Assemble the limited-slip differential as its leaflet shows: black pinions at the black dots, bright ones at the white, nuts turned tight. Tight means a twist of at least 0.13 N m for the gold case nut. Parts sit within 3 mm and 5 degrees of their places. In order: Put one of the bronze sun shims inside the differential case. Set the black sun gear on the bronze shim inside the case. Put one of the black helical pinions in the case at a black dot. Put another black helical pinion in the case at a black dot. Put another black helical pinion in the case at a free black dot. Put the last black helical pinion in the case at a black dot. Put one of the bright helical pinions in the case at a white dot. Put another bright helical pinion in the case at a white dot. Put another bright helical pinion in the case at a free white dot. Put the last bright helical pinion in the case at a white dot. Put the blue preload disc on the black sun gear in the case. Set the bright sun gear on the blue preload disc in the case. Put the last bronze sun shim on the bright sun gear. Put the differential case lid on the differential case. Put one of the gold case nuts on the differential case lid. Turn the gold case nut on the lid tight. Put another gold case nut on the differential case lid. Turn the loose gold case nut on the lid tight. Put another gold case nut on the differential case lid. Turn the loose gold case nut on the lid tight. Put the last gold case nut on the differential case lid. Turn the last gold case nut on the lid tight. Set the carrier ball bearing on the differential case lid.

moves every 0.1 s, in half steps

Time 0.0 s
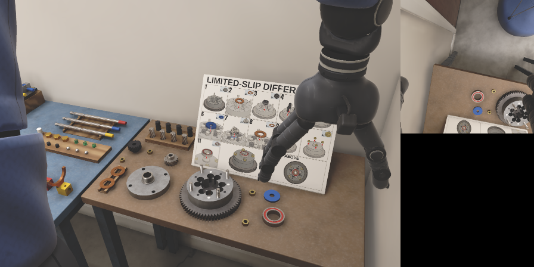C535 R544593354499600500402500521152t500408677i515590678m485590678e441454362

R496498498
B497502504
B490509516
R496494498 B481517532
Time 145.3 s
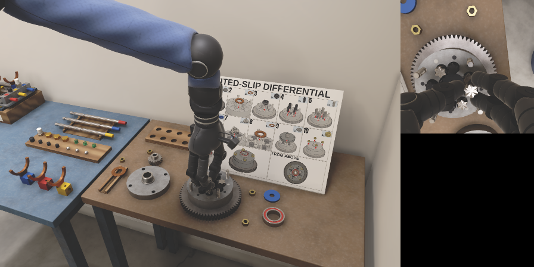C535 R497654418499600498440498420007t500486676i515514678m485515678e397521408

R502506498
R500506498
R498506496
R498506496
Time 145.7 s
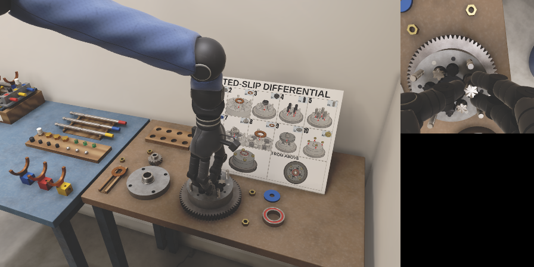C535 R497656418498600497440496420007t500486676i515514678m485515678e399522409

R498506498
R498506498
R500506498
R500506498
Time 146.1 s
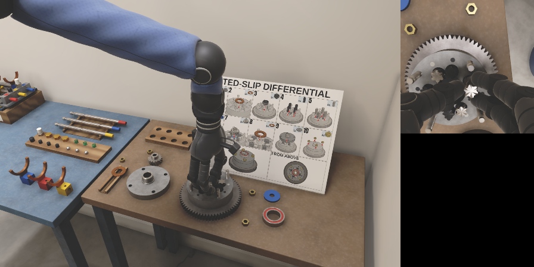C535 R497658418498600497440496420007t500486676i515514678m485515678e399524409

hold
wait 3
Rt500507497
Rt500504499i500497499m500496499
Rt500499500i500501500m500501500
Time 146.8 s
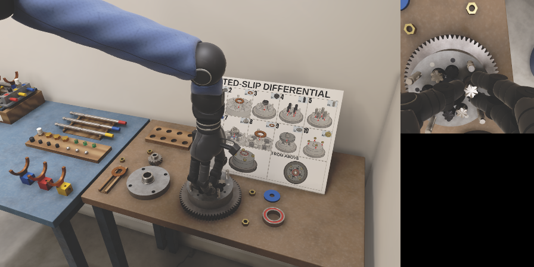C535 R497658418498600497440496420007t500485676i515515678m485515678e399524409

Rt500498500i500502500m500502500
Rt500497500i500503500m500503500
Rt500497500i500504500m500504500
Rt500495500i500504500m500504500
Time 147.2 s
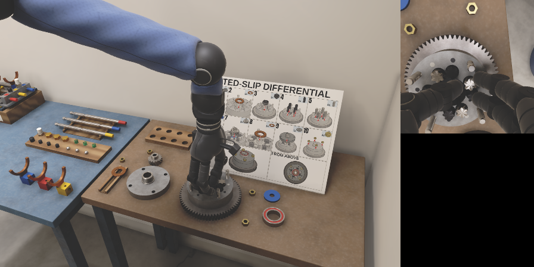C535 R497658418498600497440496420013t500482677i515517678m485518678e399524409

hold
hold
Ri500501500
Rt500499500
R498490496502500500500
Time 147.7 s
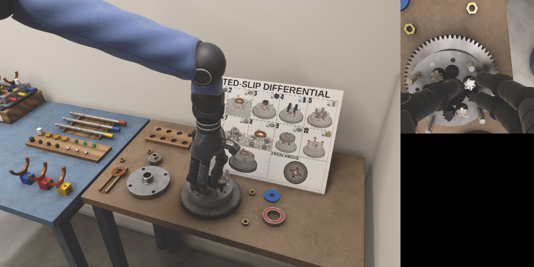C535 R497658418498600497440496420020t500478677i515521678m485521678e399524409

R498478496504500498500
R498468496
R498464498504500496500
R500472498
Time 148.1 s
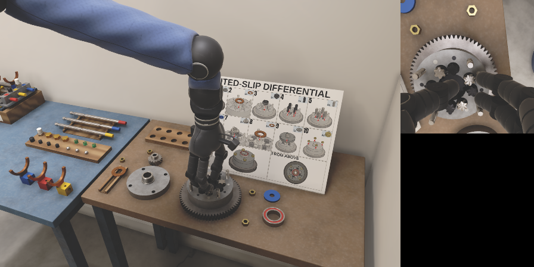C535 R497653418500600499440499420021t500477677i515521678m485521678e397521408

hold
R500496496
hold
hold
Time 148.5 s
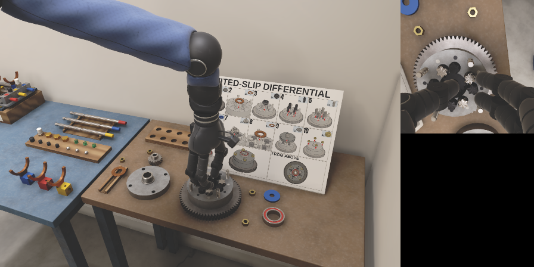C535 R497652418500600500440500420021t500477677i515521678m485521678e396520408

Rt500496502i500505502m500504502
Rt500479506i500523506m500522506
R498496498t500458506i500547505m500547505
Rt500442500i500555500m500554500
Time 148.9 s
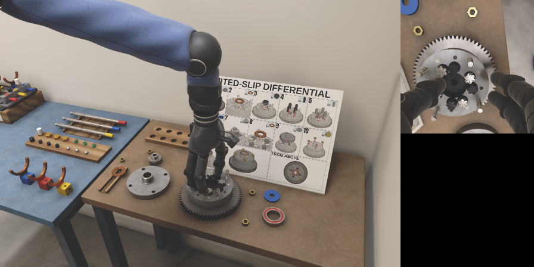C535 R497652418500600500440500420080t500449683i515551685m485551685e396520408

Rt500451495i500549494m500549494
hold
Rt500486495m500515496
hold
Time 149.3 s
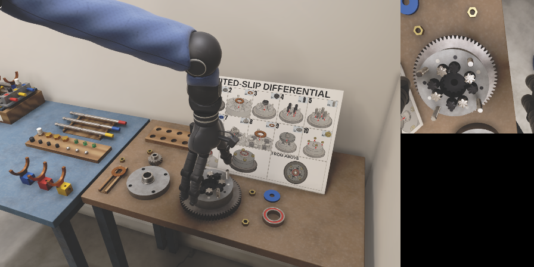C535 R497652418500600500440500420152t500409677i515589678m485590678e396520408

Rt500497499i500500499m500500499
R500496498502498500500t500508500i500491500m500490500
R504498498502494500500t500513500i500488500m500488500
R508498499500490500500i500488500m500489500
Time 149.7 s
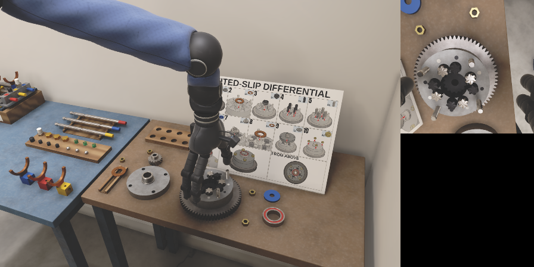C535 R497652418500600500442500418139t500418677i515580678m485580679e396520408

R512500499500484500500t500509500i500489500m500489500
R516500500500478500500t500507500i500488500m500489500
R520502500500474500500t500507500i500488500m500489500
R524502501500468500500t500506500i500488500m500489500
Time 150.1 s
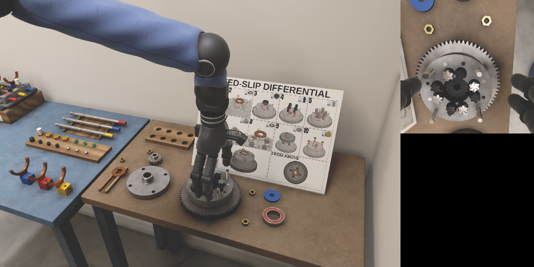C535 R501653419500600500454500411119t500426677i515568678m485568678e399523409

R528504503500464500500t500507500i500488500m500489500
R532504502500460500500t500507500i500488500m500489500e535524508
R532506502502458500500t500508500i500488500m500489500e537524508
R532504500502458500500t500509500i500488498m500489500
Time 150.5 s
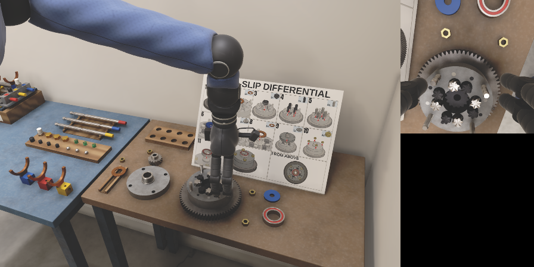C535 R508655420500600500485500401095t500435677i515552678m485554678e405527410

R532504502500458498500t500509500i500488493m500488496
R532504502500458498500t500510499i500488487m500488491
R532506502502458500500t500510499i500489484m500488485
R534506502502458500500t500509500i500496493m500494491
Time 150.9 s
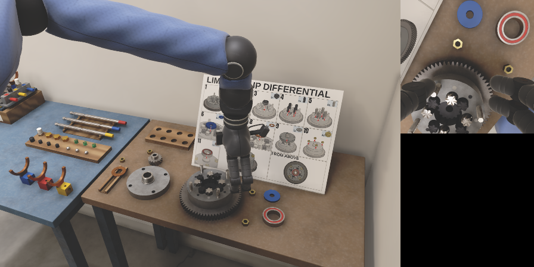C535 R516657421500600500516500401067t500447676i515536664m485538667e411533412

R532506502500458500500t500512492i500497494m500497492e542516501
R532504502500460500500t500512488m500498495e549492492
R532504502502460500500t500512484i500499497e549494492
R532504502502458498500t500507494i500499499m500498498e542516499
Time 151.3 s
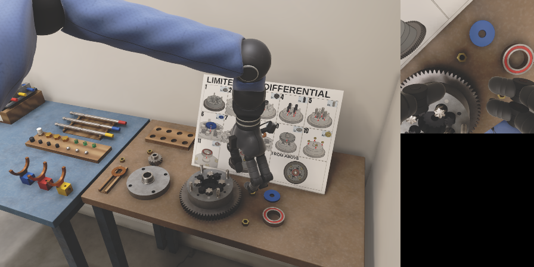C535 R523658422500600500545500411050t500462663i515534660m485535661e419533411

R534506502500458498500t500502503i500498499m500497498
R535506504500460500500t500499501i500501500m500500499
R536508502500462500500t500501496i500501500
R536510502502470500500t500501497i500499500m500499500
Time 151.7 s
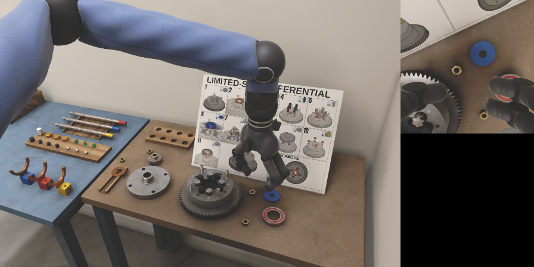C535 R530661423500600499568500427048t500464662i515534660m485534660e426538412

R534512502t500500497i500501500m500501500
R534518502t500500498
R532522502t500500497i500501500
R528526503
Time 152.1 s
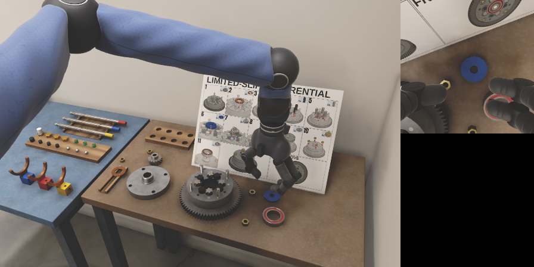C535 R538665424500600500571500429048t500464659i515535660m485535660e434543412

R522524502
R516524500
R508522499
R504520500
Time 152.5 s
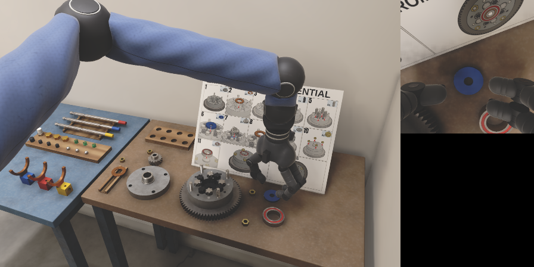C535 R541671425500600500571500429048t500464659i515535660m485535660e438547411

R502516498
R500510496
R500506496
R500502498
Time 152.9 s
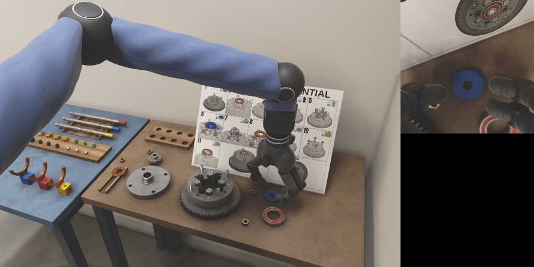C535 R541674425500600500571500429048t500464659i515535660m485535660e439549412

hold
hold
R498498496
R498508498
R498518498
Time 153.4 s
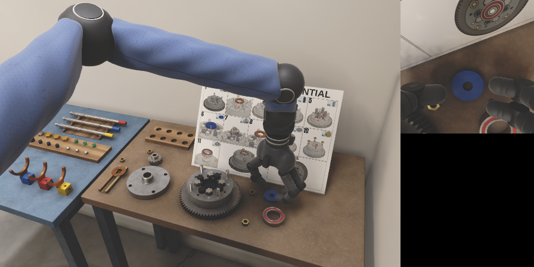C535 R541675425500600500571500429048t500464659i515535660m485535660e439550412

R498522498
R498518498
R498508498
hold
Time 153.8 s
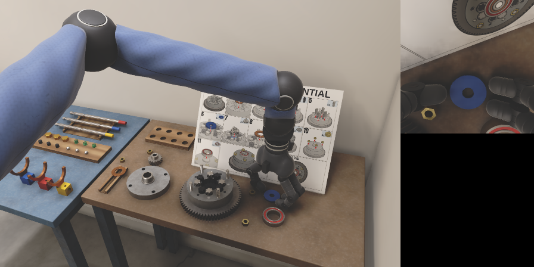C535 R541679425500600500571500429048t500464659i515535660m485535660e439553412

hold
hold
hold
Rt500505500i500495500m500495500
hold
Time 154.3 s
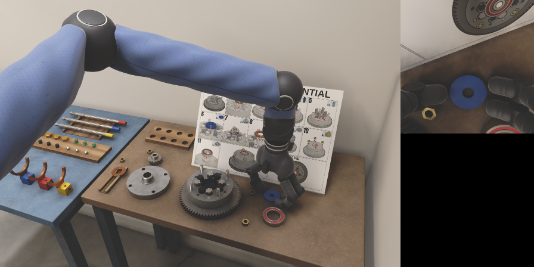C535 R541679425500600500571500429044t500466659i515533660m485533660e439553412

Rt500504500i500495500
Rt500506499i500495500m500495500
Ri500495500m500495500
Rt500499500i500500501
Rt500500499i500499499m500499499
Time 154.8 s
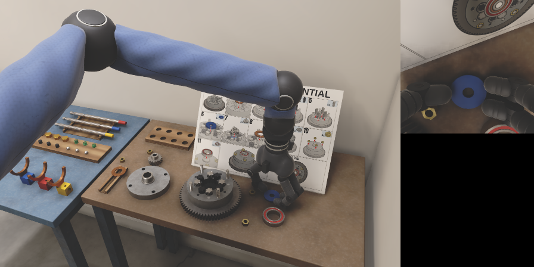C535 R541679425500600500571500429037t500470659i515529661m485529660e439553412

R500500498t500502499i500498499m500498499
Rt500503499m500499499
Ri500498499
R498498498t500503499i500497499m500498499
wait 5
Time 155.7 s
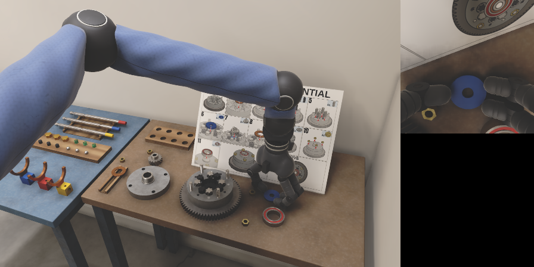C535 R541679425500600500571500429037t500469658i515529660m485529660e439553412

R498488498
R498476498500498500500
R496456496500494500500
R490438497500488500500e492472497
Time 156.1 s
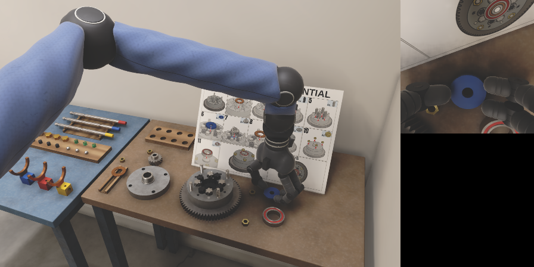C535 R541675425500600500572500431037t500469658i515529660m485529660e438551412

R468420498500482498500e477434493
R440410501500476500500e453424493
R410424502500474500500e422448503
R388450502498476500500e400474509
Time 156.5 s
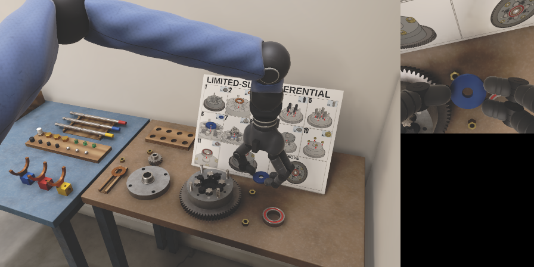C535 R530659425500600501582500443037t500469658i515529660m485529660e426537412

R378468506498478500500
R378478504498480500500
R390486502498482500500
R407492500498484502500e431484496
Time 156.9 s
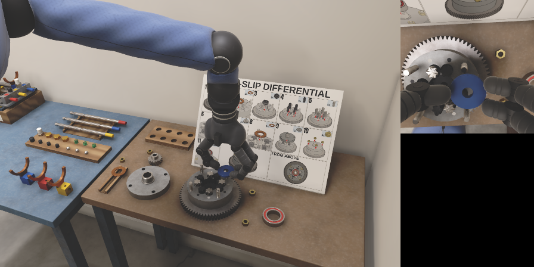C535 R506655426501600501589499455037t500469658i515529660m485529660e401534413

R437502499498486502500e469474491
R464506498500488502500e491480493
R486506498500492500500e504494498
Re506502501
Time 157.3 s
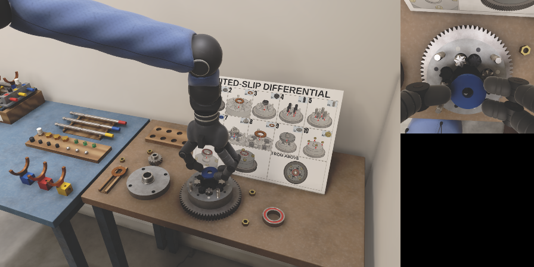C535 R497656426500600500593500463037t500469658i515529660m485529660e395529411

hold
hold
hold
hold
R498508496
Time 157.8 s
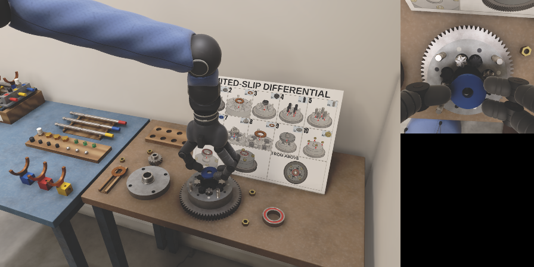C535 R497656427500600500593500463037t500469658i515529660m485529660e395529411

R496520496
R496526496
R498524498
R500518498
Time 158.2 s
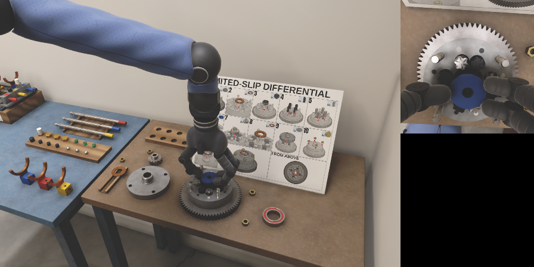C535 R496662426500600500593500463037t500469658i515529660m485529660e395533412

R500512498
hold
hold
hold
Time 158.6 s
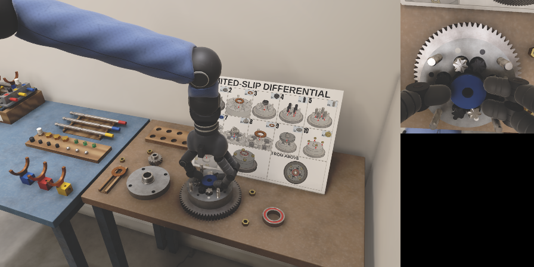C535 R496664426500600500593500463037t500469658i515529660m485529660e395534413

hold
Rt500502500i500498499
Rt500501500i500499500m500499500
Rt500499500i500501500m500501500
Rt500498500i500503500m500503500
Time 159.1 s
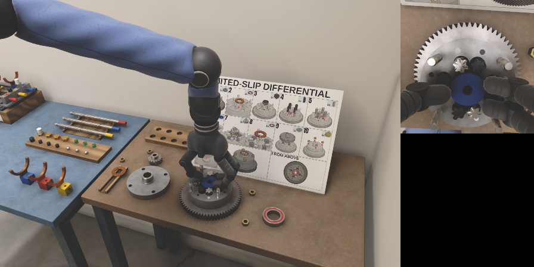C535 R496664426500600500593500463037t500469659i515529660m485529660e395534413

R498498496t500495500i500505500m500505500
Ri500505500m500505500
hold
R500496498
R500494498
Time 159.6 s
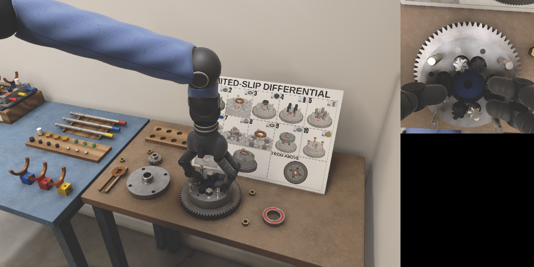C535 R496664426500600500593500463047t500464659i515534660m485534660e395534413

R500484498
R498470498
R496448498
R489434505
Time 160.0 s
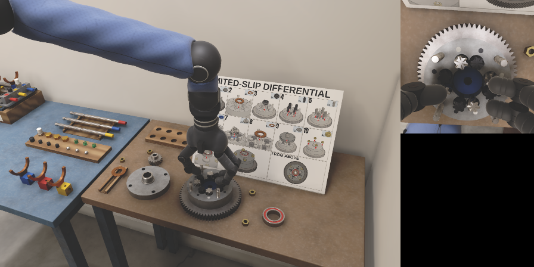C535 R496659426501600500593500463047t500464659i515534660m485534660e394531412

R460456535e477474489
R429490564e457496495
R409516585e450516500
R405524587500498500500e452522501
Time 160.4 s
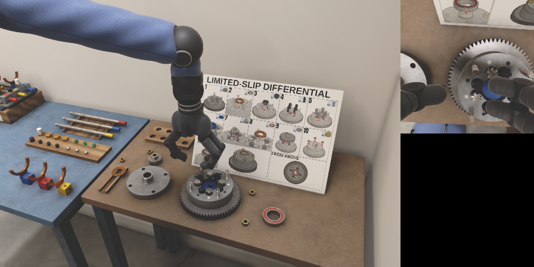C535 R486654436500600500593500463047t500464659i515534660m485534660e385528410

R409526583e456524501
R411524582e460522500
R408524581e464522500
R410524581
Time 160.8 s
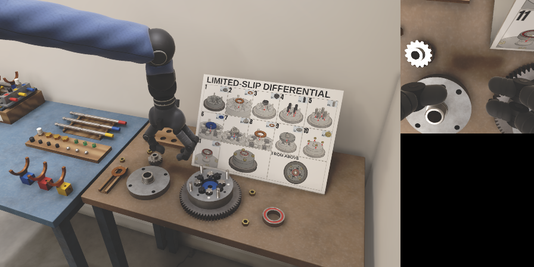C535 R468660454501600500593499464047t500464659i515534660m485534660e374531409

R420526573
R434526560
R454524537
R474518519
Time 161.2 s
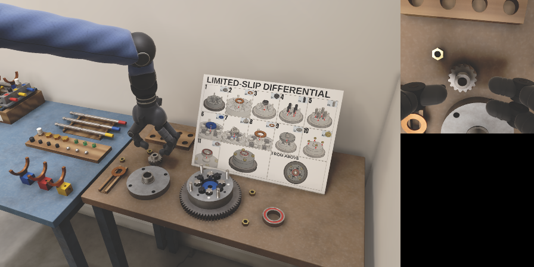C535 R452666469501600499593499464047t500464659i515534660m485534660e369536409

R491508505
R498500500
R500496498
hold
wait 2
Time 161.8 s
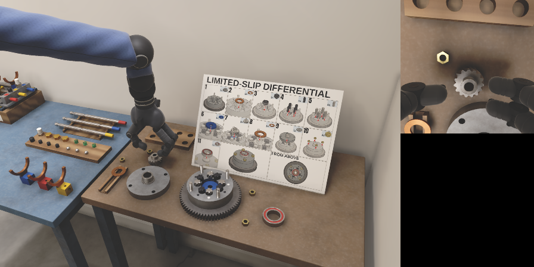C535 R450669470500600500593500464047t500464659i515534660m485534660e368537409

R500506496
R500520496
R500534496e519526512
R500540498
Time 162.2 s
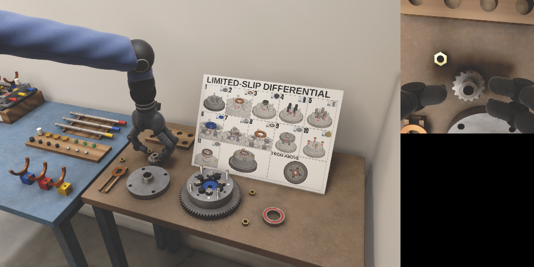C535 R450673470500600500593500464047t500464659i515534660m485534660e369539410

R500534496500500500500
R498520496
R498506498
R498500498
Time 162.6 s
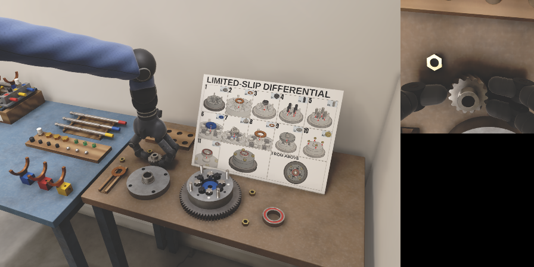C535 R450678470500600500593500464047t500464659i515534660m485534660e370543411

hold
hold
Rt500503500i500496500m500496500
Rt500504500i500495500m500495500
Ri500495500
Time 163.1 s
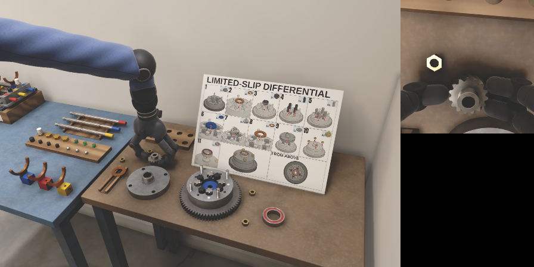C535 R450679470500600500593500464042t500467659i515531660m485531660e370543411

Ri500495500m500499500
Rt500503499i500499499
Rt500506498i500497499m500497499
Rt500508497i500495498m500494498
Rt500508497
Ri500494498m500494498
Rm500494498
R500494496
R500486496
R500474496
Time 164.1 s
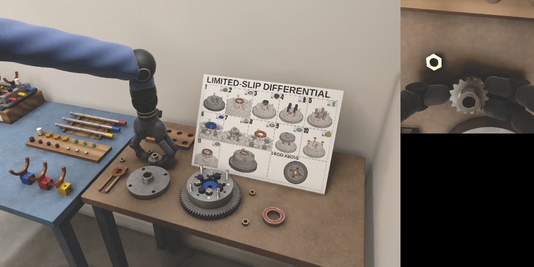C535 R451679470500600500593500464039t500469658i515530660m485531660e370543411

R505458491
R516444482
R544440459
R567446434e538472502
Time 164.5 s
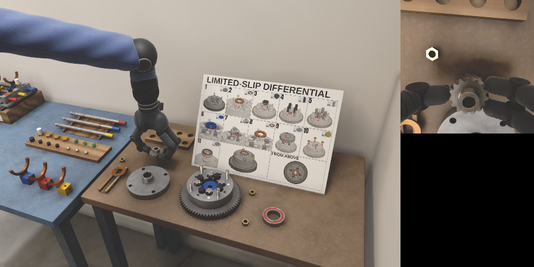C535 R453670468500600500593500464039t500469658i515530660m485531660e370537410

R583452418e547474503
R587452416e553476504
R589454414e557482506
R585454416e561484505
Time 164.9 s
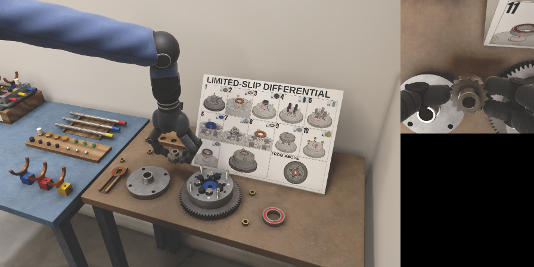C535 R473660449500600501593500464039t500469658i515530660m485531660e378530409

R587456414e563484503
R583458416
R578470423498502500500
R563486437
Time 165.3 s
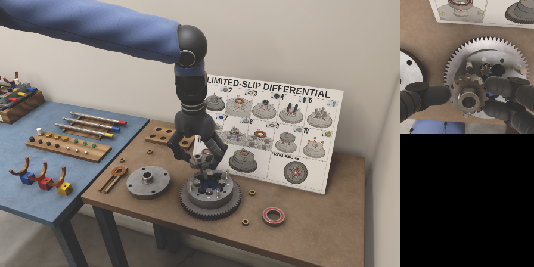C535 R490652432500600501593501464039t500469658i515530660m485531660e390526410

R541504457
R520514478
R503510494
hold
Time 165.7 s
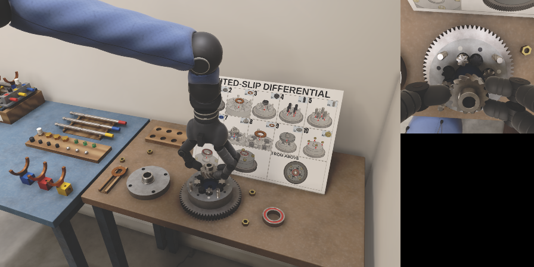C535 R496655427499600500593501463039t500469658i515530660m485531660e395529411

hold
hold
R498510498
R498524498
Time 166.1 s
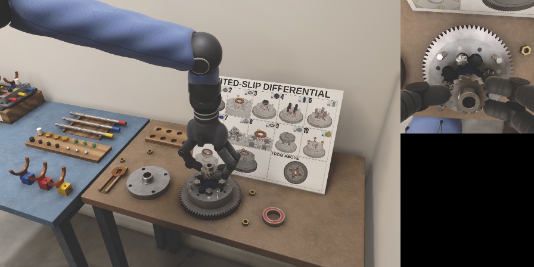C535 R496655427500600500593500463039t500469658i515530660m485531660e395529411

R498530498e517522508
R500526498
R498520496
R498512496
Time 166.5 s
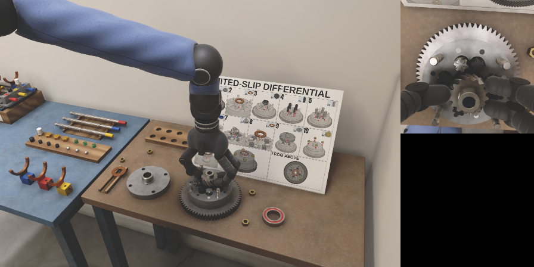C535 R496662427500600500593500463039t500469658i515530660m485531660e396533412

R498504498
hold
hold
hold
Rt500504499i500497499m500497499
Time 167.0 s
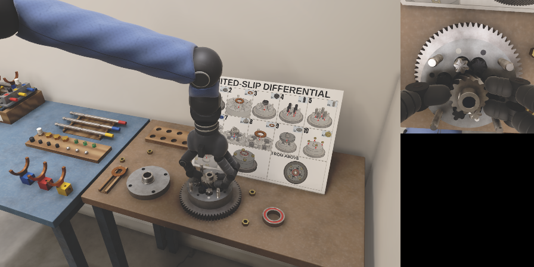C535 R496664427500600500593500463039t500469658i515530660m485531660e396534413

Rt500499500i500499500m500499500
Rt500498500i500502500m500502500
Rt500497500i500503500m500503500
Rt500498500i500504500m500504501
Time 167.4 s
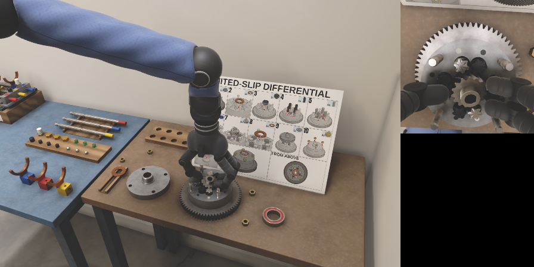C535 R496664427500600500593500463043t500467659i515531660m485532660e396534413

Rt500498500m500502500
Rt500498500m500501500
hold
R500490496
R500478496
